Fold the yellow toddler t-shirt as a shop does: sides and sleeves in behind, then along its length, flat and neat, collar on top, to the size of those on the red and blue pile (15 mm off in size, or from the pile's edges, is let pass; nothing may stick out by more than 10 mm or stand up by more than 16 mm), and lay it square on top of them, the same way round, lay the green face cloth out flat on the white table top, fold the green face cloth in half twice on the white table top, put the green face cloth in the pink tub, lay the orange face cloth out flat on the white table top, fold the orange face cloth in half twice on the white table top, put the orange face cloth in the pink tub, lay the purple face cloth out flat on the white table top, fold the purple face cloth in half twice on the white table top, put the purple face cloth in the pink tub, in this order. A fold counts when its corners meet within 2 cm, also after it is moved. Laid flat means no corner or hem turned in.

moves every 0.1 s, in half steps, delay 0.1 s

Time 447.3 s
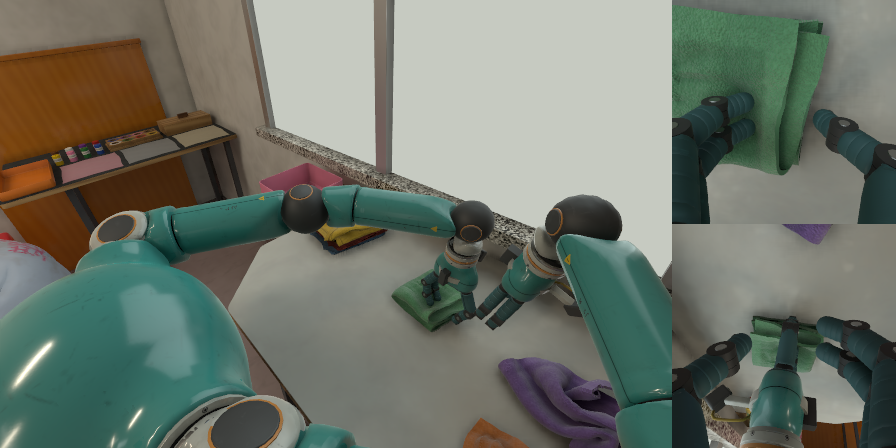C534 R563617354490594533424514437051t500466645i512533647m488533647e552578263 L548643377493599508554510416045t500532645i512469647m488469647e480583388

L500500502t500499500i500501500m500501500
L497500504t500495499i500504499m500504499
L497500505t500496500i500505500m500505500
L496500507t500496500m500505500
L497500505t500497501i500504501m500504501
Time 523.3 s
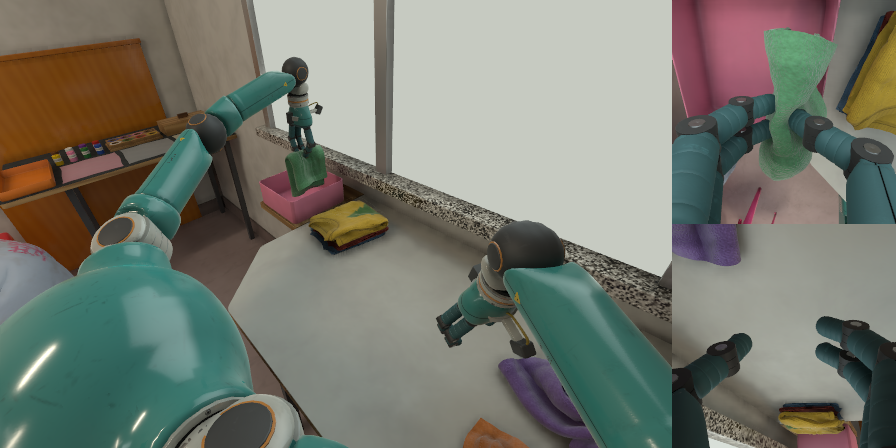C534 R548618343501594533405511472050t500466645i512533646m488533646e545571249 L467600500496600504564506423007t500511643i512488646m488486646e418563448

L503530496
L503530496
L502532498
L500532500
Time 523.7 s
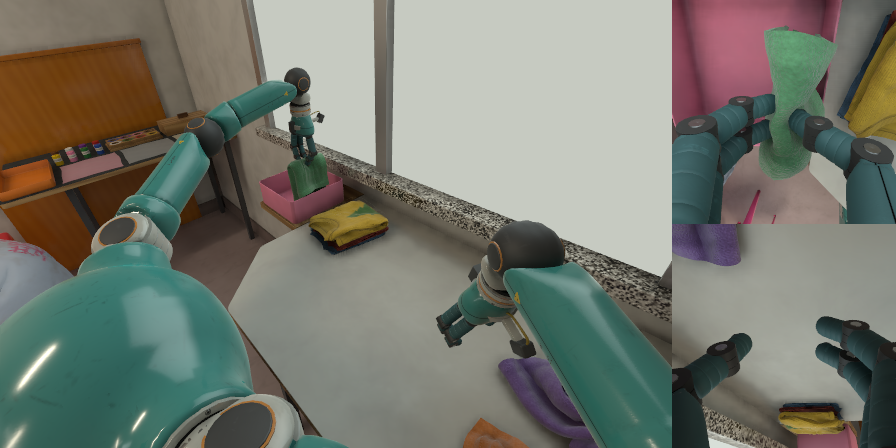C534 R548618343501594533405511472050t500466645i512533646m488533646e545571249 L467606499496600504564506423007t500511643i512488646m488486646e415565450

L497532504
L494528509
L489526514
L484526517
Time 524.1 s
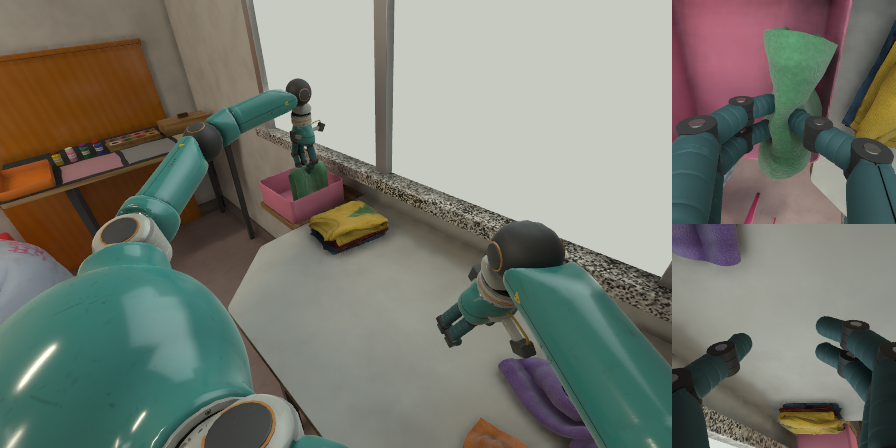C534 R548618343501594533405511472050t500466645i512533646m488533646e545571249 L467613500496600504564505423007t500511643i512488646m488486646e413568451

L484524519
L484524521502500500500
L484522521
L484522519502498500500
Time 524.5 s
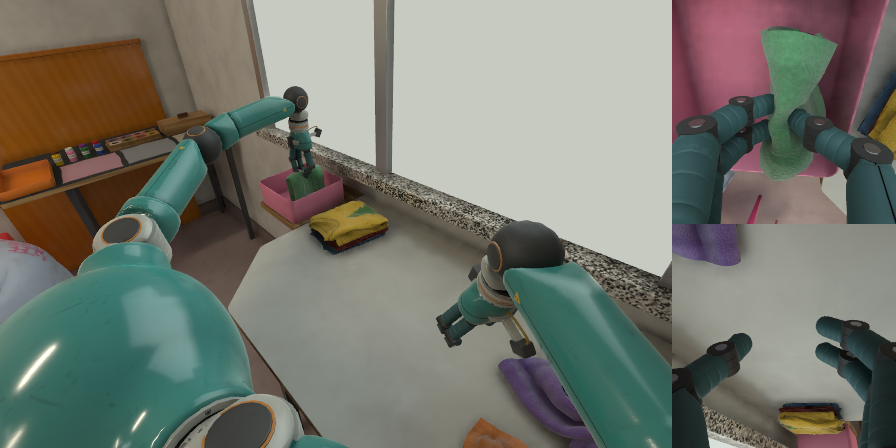C534 R548618343501594533405511472050t500466645i512533646m488533646e545571249 L463619504496600504563506423007t500511643i512488646m488486646e412571452

L484524517
L486524518502500502500
L486524518e498502498
L489522516502500500500
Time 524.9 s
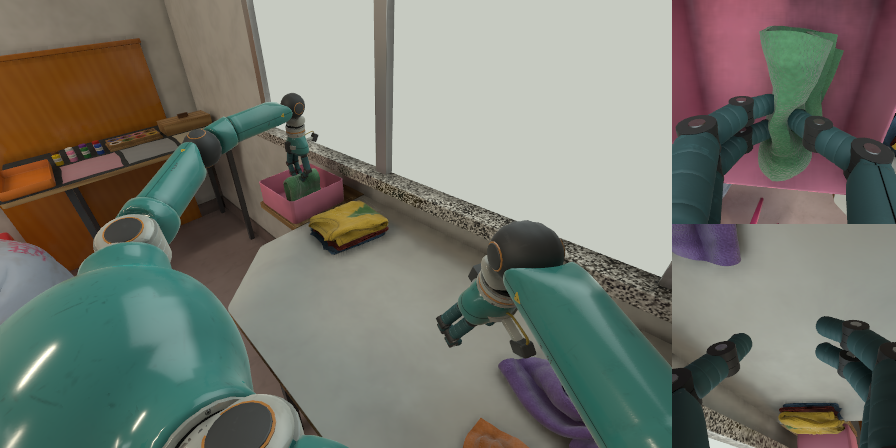C534 R548618343501594533405511472050t500466645i512533646m488533646e545571249 L460624508495600505564507424007t500511643i512488646m488486646e411573452

L489520516502500500500
L487522516
L489522514502500500500
L489520512502500500500
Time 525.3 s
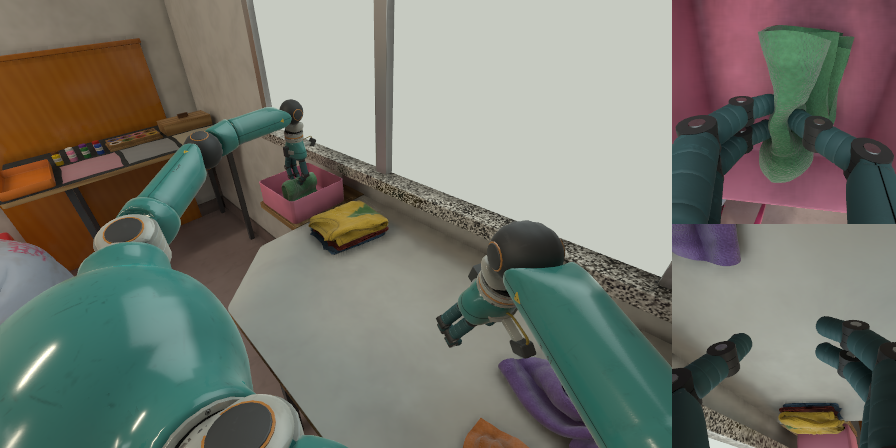C534 R548618343501594533405511472050t500466645i512533646m488533646e545571249 L457629512494600506564508423007t500511643i512488646m488486646e411574453

L489520512
L491520513502500500500
L494518509
L492516509502500502500
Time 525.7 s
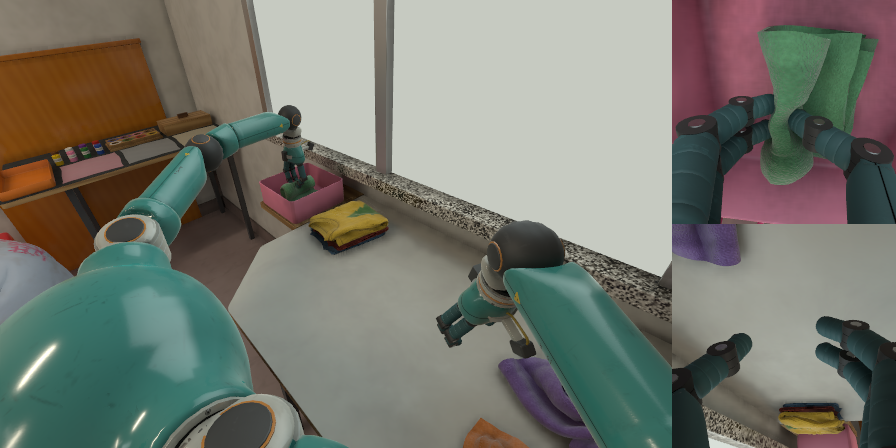C534 R548618343501594533405511472050t500466645i512533646m488533646e545571249 L455633515494600507564509423007t500511643i512488646m488486646e411577453

L494514509
L495514507
L497508504
hold
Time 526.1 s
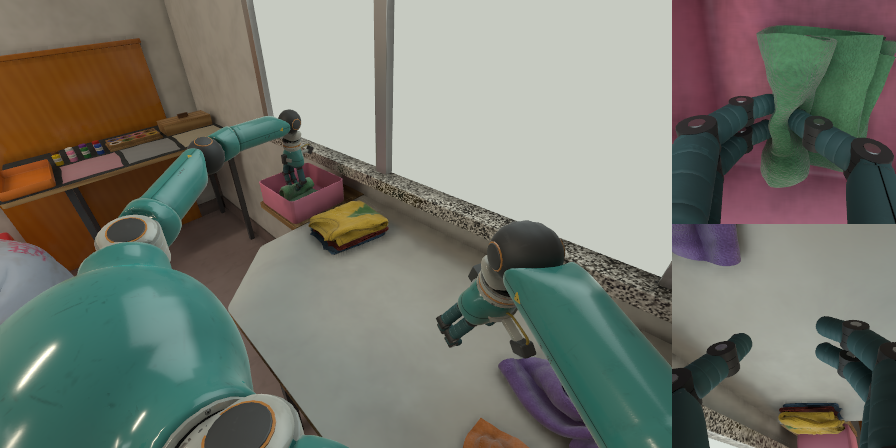C534 R548618343501594533405511472050t500466645i512533646m488533646e545571249 L453636516493599508564510423007t500511643i512488646m488486646e411578453

L500500500
hold
L500500500
L503494495
L508486491
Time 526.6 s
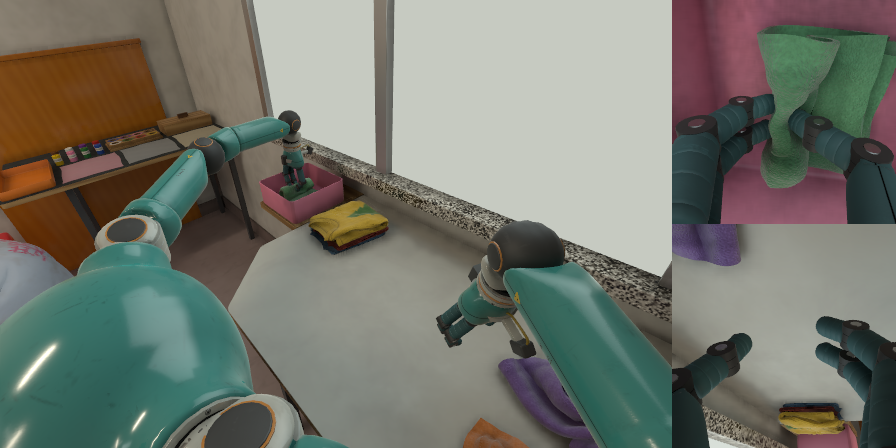C534 R548618343501594533405511472050t500466645i512533646m488533646e545571249 L453637516493599508564510424007t500511643i512488646m488486646e411578453

L511482488498500498500
L513480484
L513476484498500500500
L514474482498500500500
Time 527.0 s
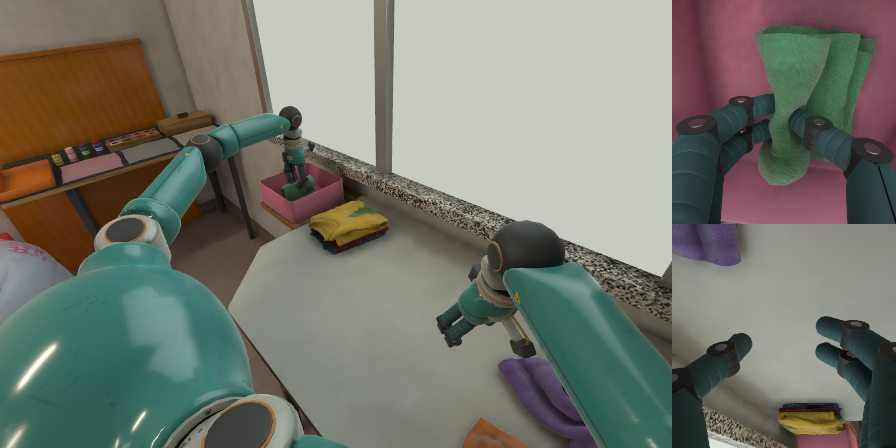C534 R548618343501594533405511472050t500466645i512533646m488533646e545571249 L456633513494600507564509423007t500511643i512488646m488486646e410577453

L516474481498500498500
L516472481498500498500
L516472479496500499500
L516470479
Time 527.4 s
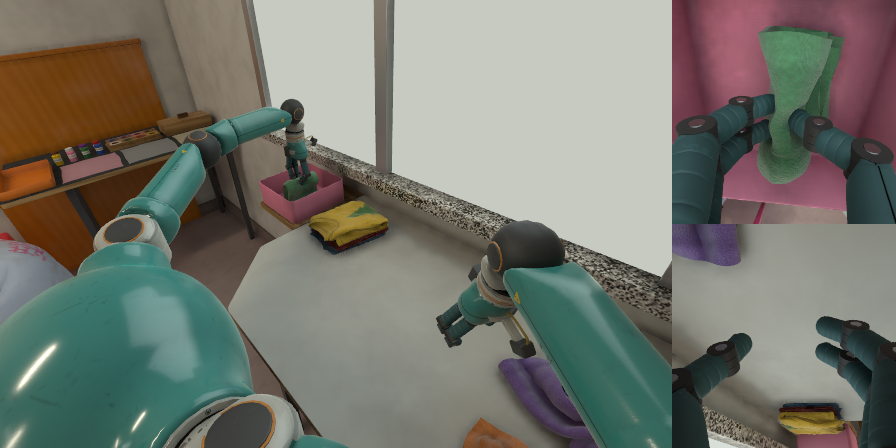C534 R548618343501594533405511472050t500466645i512533646m488533646e545571249 L459627509495600506564507423007t500511643i512488646m488486646e410574453

L517468477498500498500
L517468477498500498500
L518470479496500497500
L518472479
